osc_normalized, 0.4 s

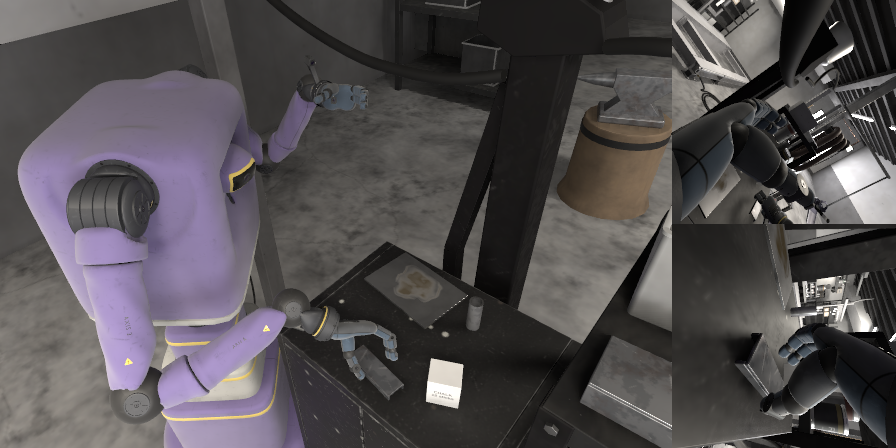R 466 -328 28, 39 -53 -75, 87 47 12, 57, tips 17 4 106, 26 76 107, 7 76 107. L 432 110 383, -12 -98 15, -99 13 6, 83, tips 17 11 104, 26 -92 107, 7 -92 107. Camera 445 -849 783, -4 79 -62, 100 -1 -8

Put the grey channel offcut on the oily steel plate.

[0.014, -0.025, -0.069, 0.000, 0.003, -0.003, -0.38, 0.000, 0.000, 0.000, 0.000, 0.000, 0.000, 0.000, 0.000, 0.000, -0.003, 0.003, 0.001, 0.000, 0.000, 0.000, -1.00, 0.000, 0.000, 0.000, 0.000, 0.000, 0.000, 0.000, 0.000, 0.000]
